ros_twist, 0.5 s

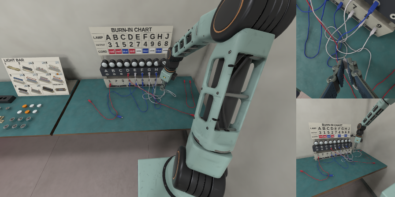R 554 -11 155, 18 9 -98, 77 -63 8, 11. Camera -3 130 708, 64 -4 -77, -6 -100 0

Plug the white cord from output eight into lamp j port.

twist: {linear: {x: 0.094, y: -0.028, z: 0.037}, angular: {x: 0.19, y: -0.31, z: -1.03}}
gripper: {position: 0.005}
